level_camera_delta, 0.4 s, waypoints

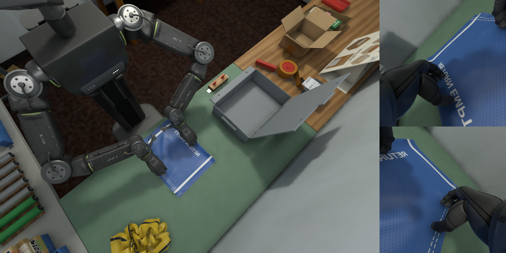R -154 928 137, 1 100 0, 70 -1 -72, 48, tips 12 9 105, 18 69 105, 3 70 105, -11 70 102, -23 72 92. L -21 927 266, 1 100 -1, -70 1 71, 48, tips 12 -9 104, 18 -69 105, 3 -70 106, -10 -70 102, -23 -72 92. Base. Camera 951, 0 94 35, 100 1 0

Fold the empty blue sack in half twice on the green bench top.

R499514501500500500501t500500500i500500500m500500500r500500500l500500500 L499514501500500500501t500500500i500500500m500500500r500500500l500500500 B500500500
